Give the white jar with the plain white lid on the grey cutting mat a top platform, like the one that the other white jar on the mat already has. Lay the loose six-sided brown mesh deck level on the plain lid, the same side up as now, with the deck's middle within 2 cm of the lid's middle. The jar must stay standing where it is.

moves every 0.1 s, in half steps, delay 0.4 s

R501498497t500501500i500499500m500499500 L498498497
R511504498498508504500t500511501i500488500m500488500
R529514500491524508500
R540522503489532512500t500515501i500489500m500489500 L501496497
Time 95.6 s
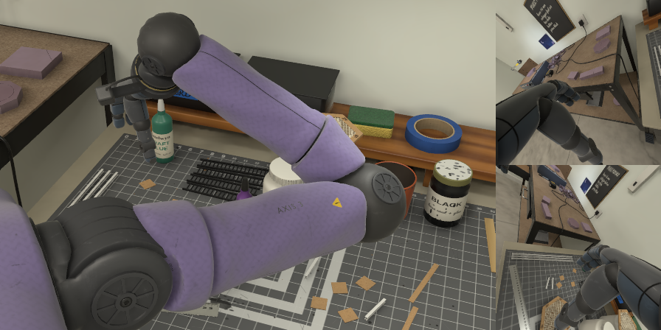C536 R465627440500600499454501589083t517489604i526592607m507592607e538620397 L365637427500600500546500411083t517511604i526408607m507408607e313605363

R540524503489534512500t500513500i500489500m500489500
R539524501487534513500t500512500i500488500m500488500
R537524502487532513500t500505500i500494500m500494500e503530472
R535526503489532512500t500504500i500495500m500495500e507516470
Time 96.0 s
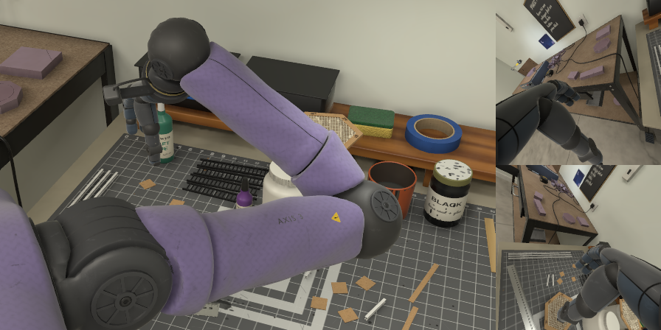C536 R469629440495600495464503593067t517499605i526581607m507581607e537625395 L365637427500600500546500411083t517511604i526408607m507408607e313605363

R535526503489534512500t500505500i500496500m500498500e510512467
R534524502487534513500t501519497i500487497m500493499e508512468
R532524501487534513500t500508499i500493498m500496499e505514471
R532526501489532512500t500495500i500501500m500501500e507510470
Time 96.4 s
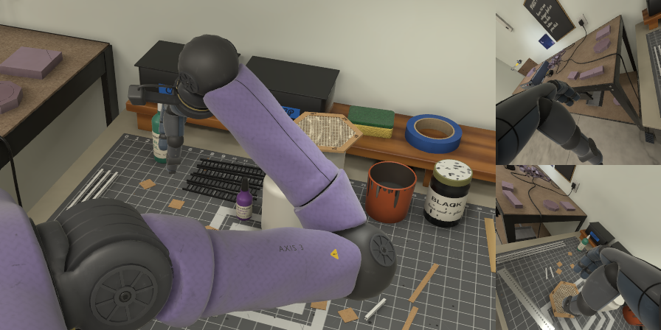C536 R478635441483598488488510599045t517511606i526571607m507571607e536636390 L365637427500600500546500411083t517511604i526408607m507408607e313605363

R530528502489532512500e506508472
R527526501489534512500t500492501
R527526501487534513500e500514478
R526526500487534513500e508500476
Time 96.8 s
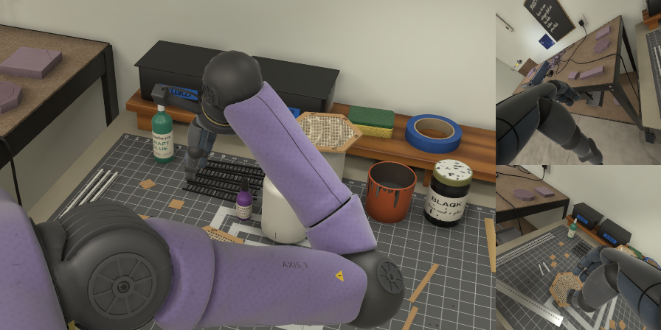C536 R485641442469594485513520597026t517522604i526563606m507563606e538640382 L365636427500600500546500411083t517511604i526408607m507408607e313604363

R526528500489534512500e506500477
R523528499489532512500
R522528500489532512500
R522528500487534513500
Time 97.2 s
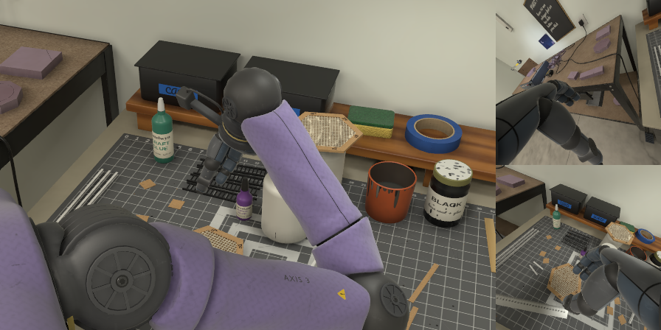C536 R491648443456589486534531589039t517513606i526567606m507567606e538643376 L365636427500600500546500411083t517511604i526408607m507408607e313605363

R519528500487534513500
R519528500489532512500
R518528498489532512500
R515528497487534513500
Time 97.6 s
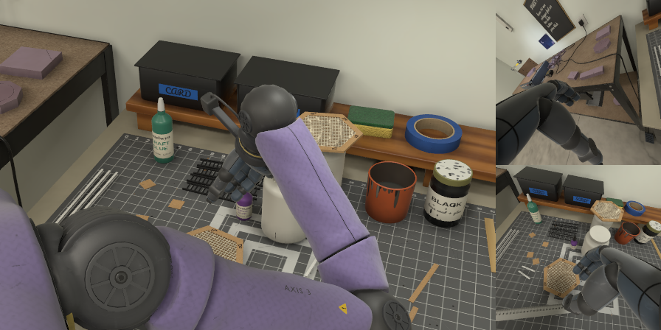C536 R496655444445583490552543574040t517512606i526567606m507567606e539645371 L365636427500600500546500411083t517511604i526408607m507408607e313605363

R513530499487534513500e498506489
R512530500489534512500e507490486
R511530498489532512500e506494487
R511530498489532512500e496508491
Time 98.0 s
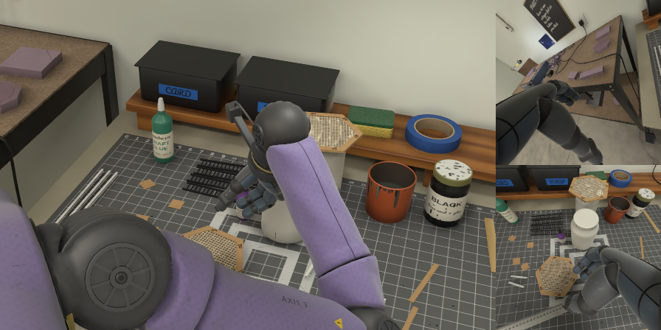C536 R500662444435576498563555554040t517512606i526567606m507567606e537649368 L365636427500600500546500411083t517511604i526408607m507408607e313605363

R509530499487534513500e491516494
R506530498487534513500
R506530498489534512500
R506530498489534512500
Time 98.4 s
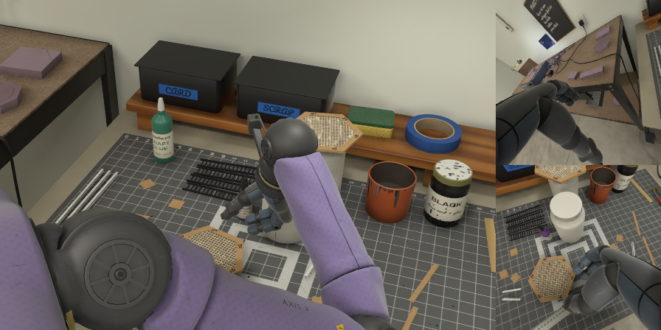C536 R502669445429570508569566531040t517512606i526567606m507567606e537650365 L365636427500600500546500411083t517511604i526408607m507408607e313605363

R503530498489532512500
R501532497489532512500
R501532497488534515500
R500532496487534513500
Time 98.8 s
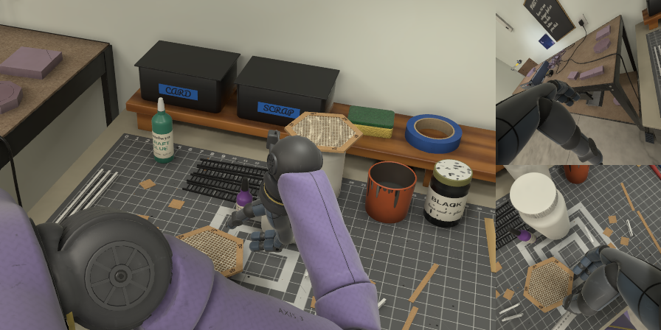C536 R504676446426564521566574506040t517512606i526567606m507567606e535653363 L365636427500600500546500411083t517511604i526408607m507408607e313605363

R498530497489532512500
R496520498492522510500
R498508497496510505500
hold
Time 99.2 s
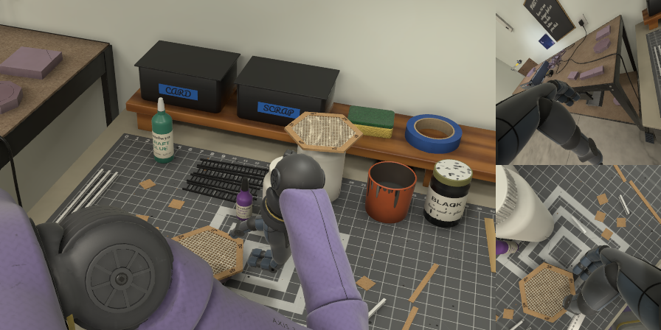C536 R504684446427559534557580483040t517512606i526567606m507567606e531658362 L365636427500600500546500411083t517511604i526408607m507408607e313605363

hold
hold
hold
hold
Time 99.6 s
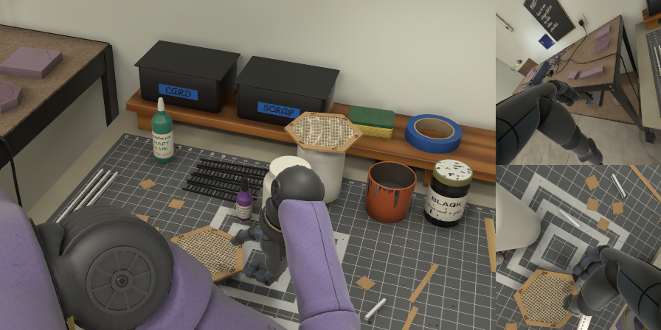C536 R504688446429557541549582471040t517512606i526567606m507567606e528662361 L365636427500600500546500411083t517511604i526408607m507408607e313605363

R500494496
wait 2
R499496498
hold
R498506501
R496524505501502497500
R493534507
R492532505
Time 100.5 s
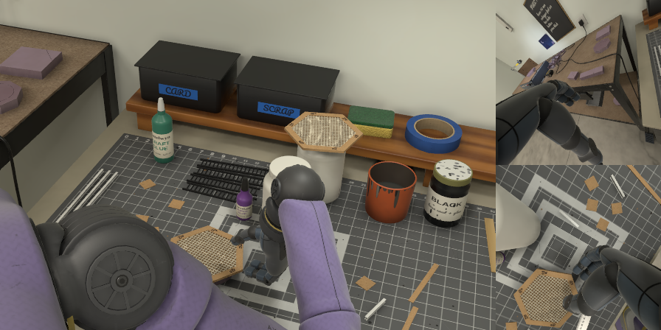C536 R504688446429557541549582471040t517512606i526567606m507567606e528661361 L365636427500600500546500411083t517511604i526408607m507408607e313605363

R491522504
R487508506
R483500506
R479496509
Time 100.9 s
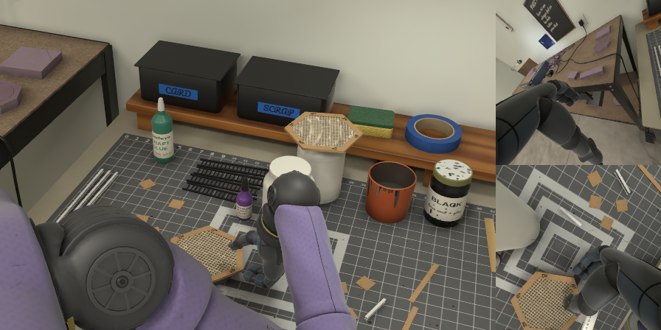C536 R503692447430558542550582471040t517512606i526567606m507567606e527663362 L365636427500600500546500411083t517511604i526408607m507408607e313605363

R481496507
R485496507
R489498505
hold
